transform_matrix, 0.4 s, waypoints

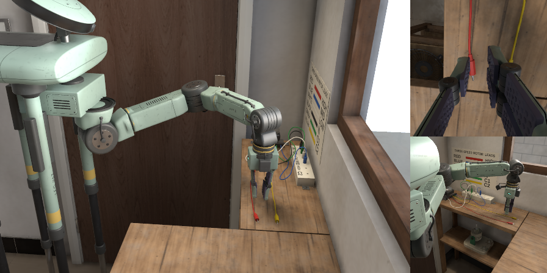R 768 -60 82, 0 4 -100, 98 20 0, 20. Base. Camera 777 -1150 769, -15 89 -42, 99 17 1
matrix: -0.202 0.979 -0.004 0.768 0.979 0.202 0.035 -0.060 0.035 0.003 -0.999 0.082; gripper: 0.020
base: 0.000 0.000 0.000

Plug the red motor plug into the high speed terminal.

matrix: -0.221 0.975 0.008 0.760 0.974 0.221 -0.050 -0.078 -0.050 -0.003 -0.999 0.049
